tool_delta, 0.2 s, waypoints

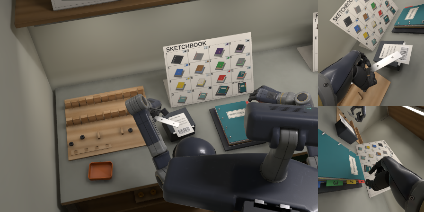R 376 1325 1095, -31 83 46, -86 -45 24, 9, tips 15 30 124, 15 64 126, 6 44 74, -10 40 66, -21 39 60. L -66 1299 993, 4 100 -5, -36 -3 -93, 10, tips 18 -30 106, 18 -63 107, 6 -45 64, -10 -42 57, -21 -41 52. Base. Camera 1422, -3 77 63, 100 4 0

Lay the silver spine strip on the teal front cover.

R500501500500500501500t500500500i500500500m500500499r500500499l500500500 L578450483497502533497t500498498i500504499m500500500r501502500l501501501 B500500500
